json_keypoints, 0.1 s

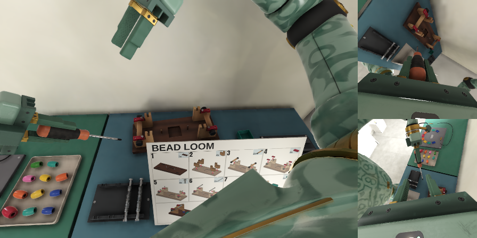R 416 -99 467, 0 71 -70, 100 0 0, 44. L 426 82 301, -2 -66 -75, 13 -74 66, 29. Base. Head -31 50. Camera 106 -38 608, 55 -33 -77, -51 -86 0
{"right": {"points": [416.5, -184.9, 551.4, 384.3, -99.4, 467.3, 448.3, -99.5, 467.1]}, "left": {"points": [427.7, 161.9, 390.4, 428.9, 64.1, 316.6, 422.4, 100.6, 284.4]}, "base": [0.0, 0.0, 0.000], "head": [-0.535, 0.881]}

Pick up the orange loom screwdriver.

{"right": {"points": [416.1, -185.8, 551.5, 384.0, -100.2, 467.4, 448.0, -100.3, 467.3]}, "left": {"points": [427.4, 161.2, 390.7, 427.9, 67.3, 313.5, 422.7, 96.1, 288.2]}, "base": [-3.8, -10.1, -0.045], "head": [-0.537, 0.879]}
